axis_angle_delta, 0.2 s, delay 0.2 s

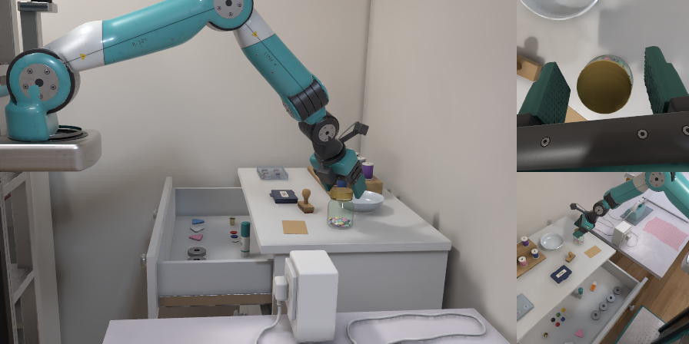R 835 54 916, 45 39 -80, 65 -76 0, 72. Camera 506 -1083 1229, 11 97 -24, 99 -11 2

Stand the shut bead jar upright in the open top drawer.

position: 0.0 0.0 -0.3; rotation: 0.71 -0.65 -0.27 1.4
